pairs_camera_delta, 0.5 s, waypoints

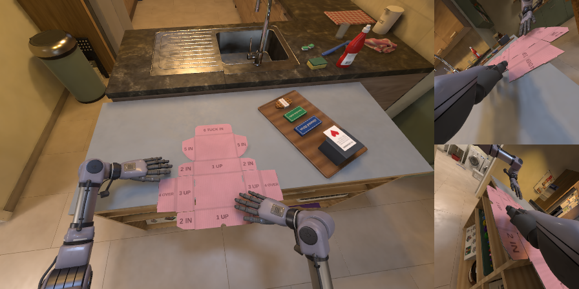R 157 279 679, -23 41 88, -87 -49 0, 28, tips 55 104 74, 30 143 97, 5 151 105, -20 145 98, -43 119 90. L -286 149 757, 27 44 85, -92 39 9, 29, tips 56 -104 74, 30 -143 97, 5 -153 102, -20 -144 98, -44 -120 88. Base. Head 0 58. Camera 1550, 0 -53 -85

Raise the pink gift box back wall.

R: position x=-26 y=+30 z=+10 rotation rx=+0.0 ry=-1.5 rz=-0.8 grip=-1 index index_x=+0 index_y=-1 index_z=+0 middle middle_x=+0 middle_y=+3 middle_z=-4 ring ring_x=+0 ring_y=+0 ring_z=+0 little little_x=-1 little_y=+3 little_z=-4 | L: position x=+2 y=-56 z=+44 rotation rx=+1.3 ry=+2.4 rz=-1.9 grip=-1 thumb thumb_x=+0 thumb_y=+0 thumb_z=+0 index index_x=+0 index_y=+0 index_z=+0 middle middle_x=+0 middle_y=+0 middle_z=+0 ring ring_x=+0 ring_y=+0 ring_z=+1 little little_x=+0 little_y=-2 little_z=-3 | base forward=+0 left=+0 turn_left=+0.0
